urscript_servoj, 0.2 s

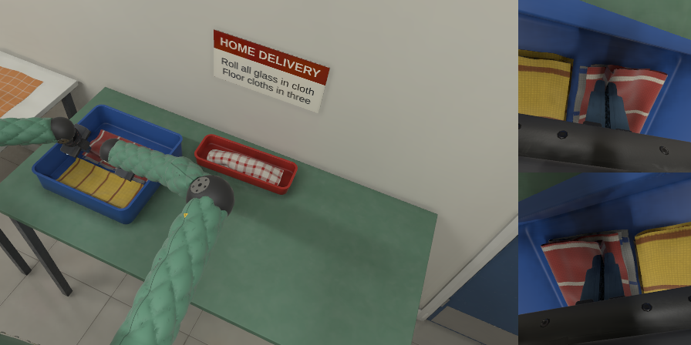R joints 95 -6 -116 77 74 -66 -2, 822 280 895, 42 -6 -91, -91 -6 -41, 2. L joints 90 69 -109 103 62 -57 -40, 804 523 896, 41 12 -90, 90 6 42, 2. Torso joints 713. Camera 115 -472 2140, 58 24 -78, 47 -88 8
servoj([1.6616, -0.1003, -2.0304, 1.3504, 1.2886, -1.1605, -0.0331]) # right
rq_move(250) # right
servoj([1.5749, 1.2010, -1.8986, 1.7993, 1.0787, -0.9990, -0.6905]) # left
rq_move(250) # left
set_torso([0.713])

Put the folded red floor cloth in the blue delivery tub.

servoj([1.6759, -0.1114, -2.0553, 1.3669, 1.2763, -1.1597, 0.0059]) # right
rq_move(248) # right
servoj([1.5685, 1.2090, -1.8998, 1.8178, 1.0394, -0.9945, -0.6569]) # left
rq_move(248) # left
set_torso([0.712])
